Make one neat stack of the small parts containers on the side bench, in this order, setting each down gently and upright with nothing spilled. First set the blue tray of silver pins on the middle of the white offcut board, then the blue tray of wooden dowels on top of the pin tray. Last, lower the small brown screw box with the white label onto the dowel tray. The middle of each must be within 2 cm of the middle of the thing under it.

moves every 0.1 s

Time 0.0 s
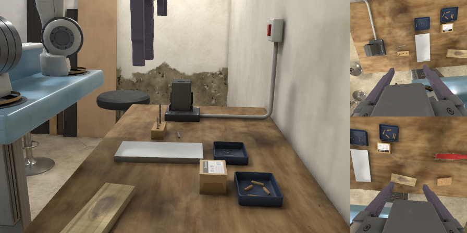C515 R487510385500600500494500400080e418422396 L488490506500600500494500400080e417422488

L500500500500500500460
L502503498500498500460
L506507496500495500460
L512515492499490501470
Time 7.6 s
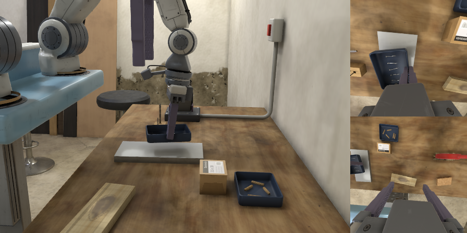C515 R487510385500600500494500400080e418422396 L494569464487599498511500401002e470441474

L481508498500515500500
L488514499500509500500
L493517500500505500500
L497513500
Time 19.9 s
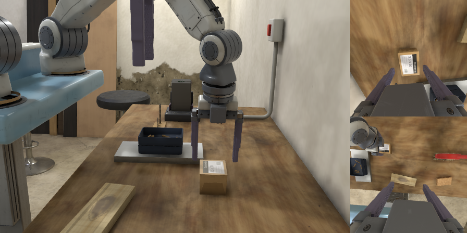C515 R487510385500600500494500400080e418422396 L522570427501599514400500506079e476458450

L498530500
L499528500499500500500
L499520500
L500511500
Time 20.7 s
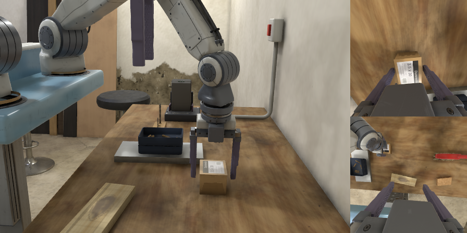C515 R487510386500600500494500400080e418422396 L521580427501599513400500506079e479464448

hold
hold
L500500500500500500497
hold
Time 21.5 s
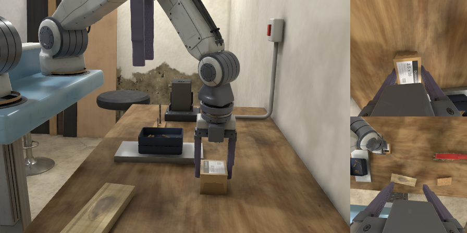C515 R487510385500600500494500400080e418422396 L521580427501599513400500506059e479464448

L500482500
L499466501500498500500
L498455503500497500500
L495451507500493500500
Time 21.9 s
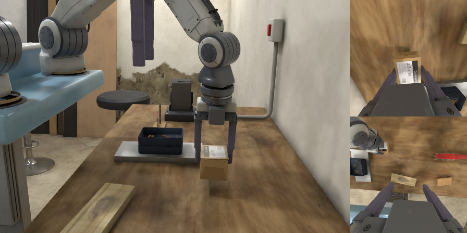C515 R487510385500600500494500400080e418422396 L521568428501599513400500504059e476458450

L492456511501489500500
L488468516501484501500
L486479520500481501500
L484490523500478500500
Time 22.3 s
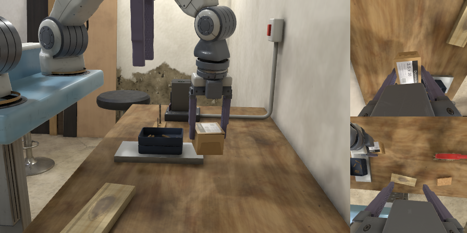C515 R487510385500600500494500400080e418422396 L517557433498599513401500485059e471449455

L483495524500477500500
L482498524501476500500
L482499525501476501500
L483499525500476500500
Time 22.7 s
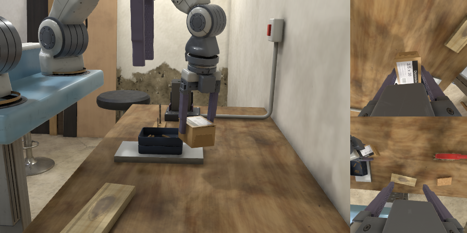C515 R487510385500600500494500400080e418422396 L511557442494599513409500458059e468444460

L483499525500476500500
L483499524500476500500
L483499524500476500500
L483499524501476500500
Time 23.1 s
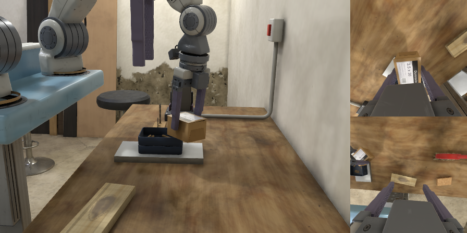C515 R487510385500600500494500400080e418422396 L505556450491599510425500434059e466440465

L483498524501477500500
L482499524501477500500
L483499524500476500500
L483499524500476500500
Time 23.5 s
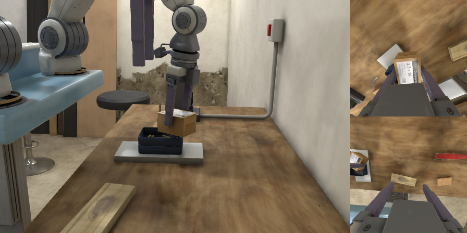C515 R487510386500600500494500400080e418422396 L499556458489599507447500415059e463437470

L484498524500476500500
L483498524500476500500
L483499524500476500500
L484499523500477500500
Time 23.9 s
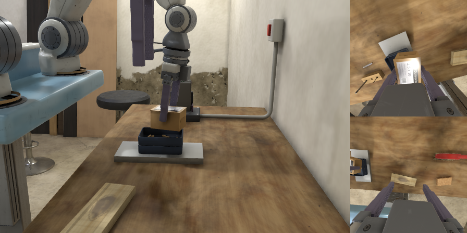C515 R487510386500600500494500400080e418422396 L493556467487599504473500404059e460433476

L485500522500478500500
L488503518501482500500
L490507514501486500500
L494512508500492500500
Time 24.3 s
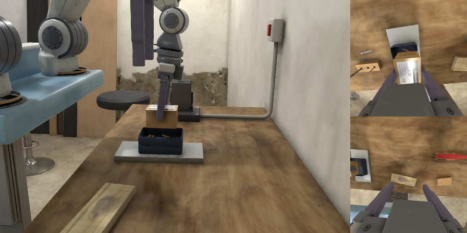C515 R487510385500600500494500400080e418422396 L489557472487599501494501400059e459432480

L496515505500495500500
L499512502
L500507501
hold
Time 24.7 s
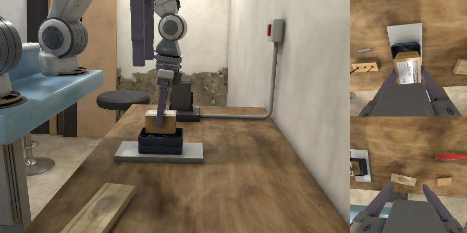C515 R487510386500600500494500400080e418422396 L488561473487599501497500400059e462434480

hold
hold
L500507500
L500513500499501500500
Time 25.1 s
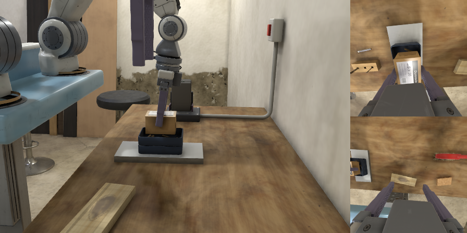C515 R487510386500600500494500400080e418422396 L488562473487599501496500400059e462434480

L500516500
L500514500
L500509500
L500504500500500500515
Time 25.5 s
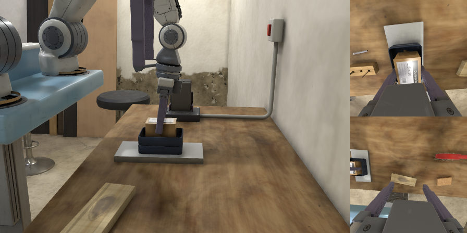C515 R487510385500600500494500400080e418422396 L488567473487599500496500400059e466437479

hold
hold
L500500500
hold
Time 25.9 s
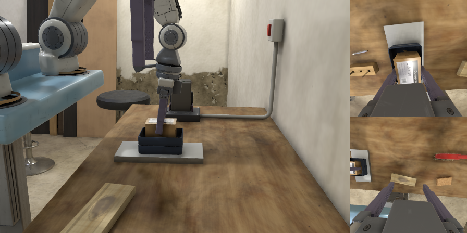C515 R487510386500600500494500400080e418422396 L488567473487599500496500400060e467437479

hold
hold
hold
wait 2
L500490500
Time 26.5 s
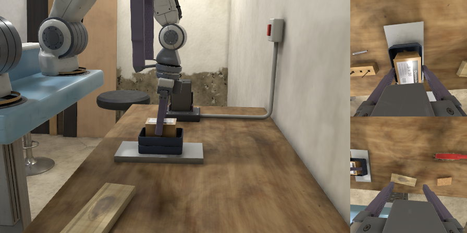C515 R487510385500600500494500400080e418422396 L488567473487599500496500400074e467437479

L500479500
L501462502
L503451507500500500506
L508447517
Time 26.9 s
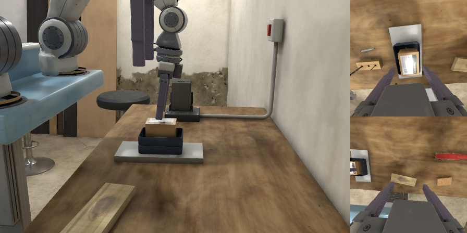C515 R487510385500600500494500400080e418422396 L489554475487599500496499400080e458431482

L512451527
L512463528
L510474523
L505486514
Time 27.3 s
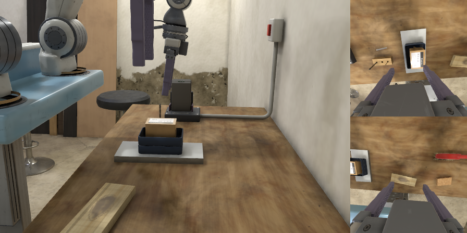C515 R487510385500600500494500400080e418422396 L492541483487599500496499400080e448427487

hold
hold
hold
hold
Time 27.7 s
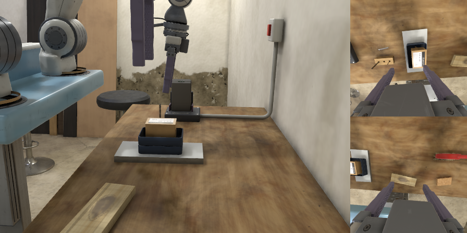C515 R487510385500600500494500400080e418422396 L493540484487599500496500400080e448427487

hold
hold
hold
hold
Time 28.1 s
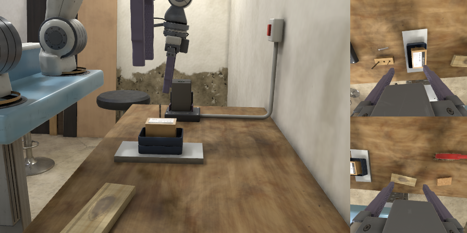C515 R487510386500600500494500400080e418422396 L493540484487599500496500400080e448427487

hold
hold
hold
hold
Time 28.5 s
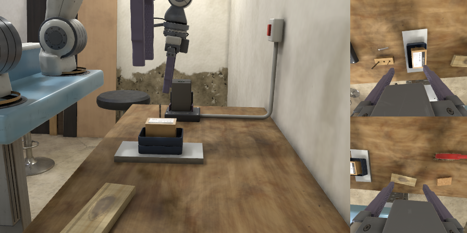C515 R487510386500600500494500400080e418422396 L493540484487599500496500400080e448427487

done
